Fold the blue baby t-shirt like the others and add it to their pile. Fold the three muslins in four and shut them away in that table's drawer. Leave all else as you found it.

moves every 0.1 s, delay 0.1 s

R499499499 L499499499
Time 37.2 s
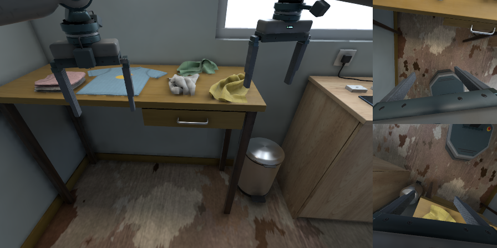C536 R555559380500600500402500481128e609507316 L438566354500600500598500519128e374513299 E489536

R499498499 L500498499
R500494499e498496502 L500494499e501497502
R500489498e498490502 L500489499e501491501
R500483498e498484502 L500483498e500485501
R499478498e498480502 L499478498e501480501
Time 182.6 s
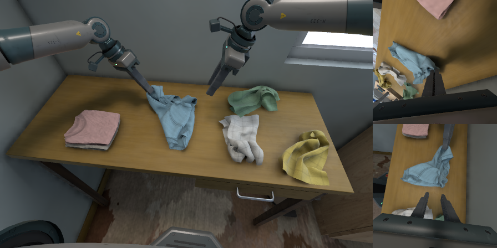C553 R513610369467594504515501599040e604532318 L456627384549587494436541565003e366555325 E507553

hold
hold
R500499499
hold
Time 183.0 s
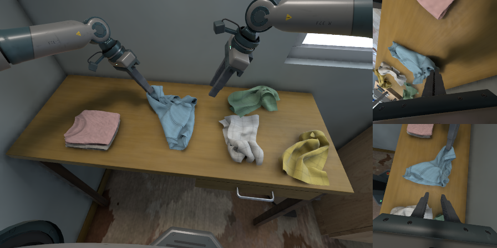C553 R514610368466594504512500599040e606533317 L456627384549587494436541565003e366555325 E507553

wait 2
R496500504500500499500
R491502509500500497500
R484505515500499496500
R479508519500499494500
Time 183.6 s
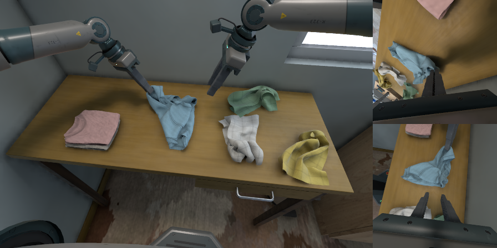C553 R512610370468595504512500599040e604533318 L456627385549587495436540565003e366555325 E507553

R477512522499500494500
R478514522499500493500
R480517520500501493500
R481518517500500493500
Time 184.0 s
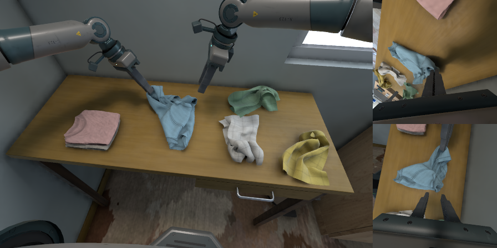C553 R504615378475597502511501599040e591534325 L456627384549587494436541565003e366555325 E507553

R483520515500500494500
R485522513500500494500
R487525511501500494500
R489528509501500495500
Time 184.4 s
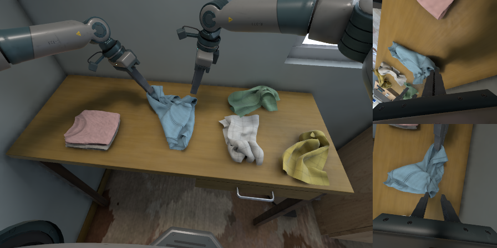C553 R498622383482598501511501599040e577538330 L456627384549587494436541565003e366555325 E507553

R492530506
R495530503500500498500e482517504
R498526501e487515503
R499520499
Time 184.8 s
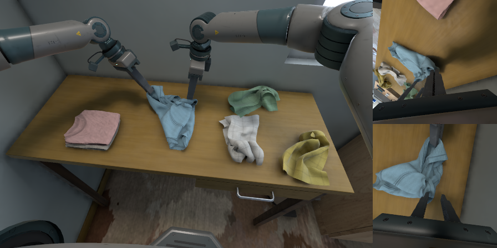C553 R495632386486599501511500599040e569543332 L456627384549587494436541565003e367555325 E507553

R500512499
hold
hold
hold
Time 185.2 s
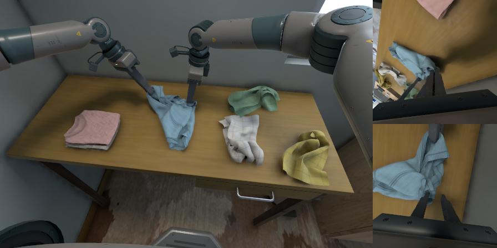C553 R495637386487599501511500599040e568546332 L456627384549587494436541565003e367555325 E507553

hold
R501499499501500500490
hold
hold
hold
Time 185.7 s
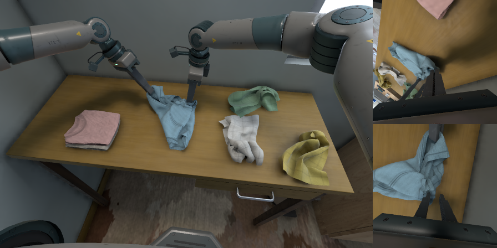C553 R495637386487599502511500599030e568546332 L456627384549587494436541565003e367555325 E507553

R501499498500500500491
hold
R501499499500500500491
hold
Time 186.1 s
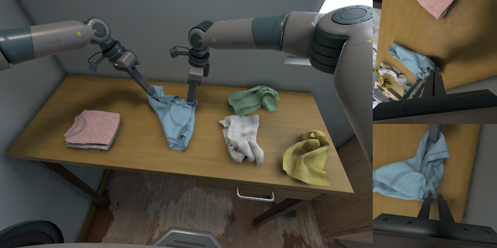C553 R495637386487599502511500599012e568546332 L456627384549587494436541565003e367555325 E507553

R500499499500500500488
hold
hold
hold
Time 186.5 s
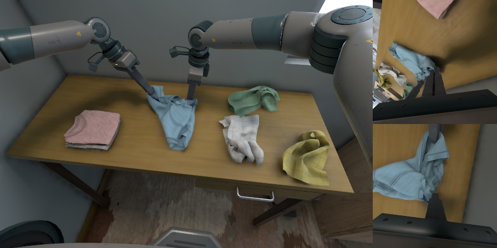C553 R495637386487599502511500599000e568546332 L456627384549587494436541565003e367555325 E507553

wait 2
R503492499500503501500
R505484499500505502500
R507478500499508504500
R509476499499509504500
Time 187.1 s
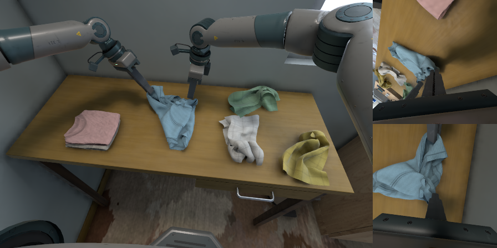C553 R496634386486599502515500599000e569545332 L456627384549587494436541565003e367555325 E507553

R510479500498510504500
R511483499498511504500
R511487499498511504500
R512489499498511504500
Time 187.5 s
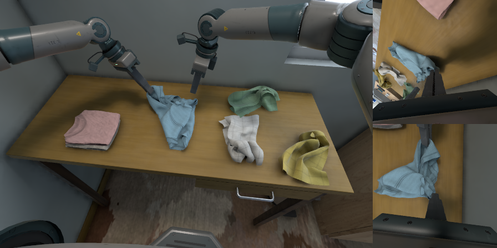C553 R499628386481598502526503596000e574541331 L456627384549587494436541565003e367555325 E507553

R513491499498511503500
R512493499498511503500
R511495499498510503500
R509497499499508502500
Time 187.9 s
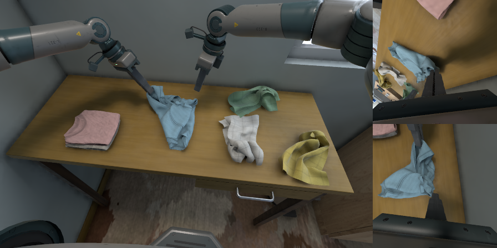C553 R503625386478597503539506592000e580540329 L456627384549587494436541565003e366555325 E507553

R506498498
R504499498500502501500
hold
hold
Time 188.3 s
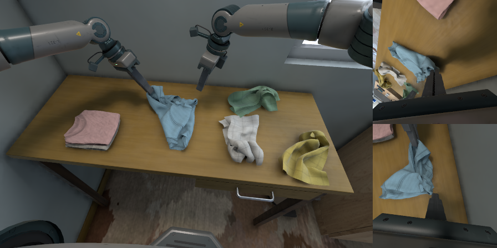C553 R505625386476597503544508590000e583539328 L456627384549587494436541565003e366555325 E507553

hold
R504497498500499501510 L504492497500501500500
R509494496501498502511 L507485495501503500500
R514491493502496504500 L511475492502504501500
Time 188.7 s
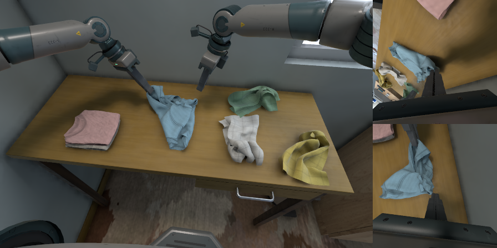C553 R505624386476597503543508590011e584540328 L457626384549587494436541566003e367555325 E507553

R519489491503495506509 L514467490503506502500
R522487489503494507500 L517460489504507503500
R524486488503493508510 L518455488504508503500e510475507
R524485487504493508500 L518452488505509503500e511473507
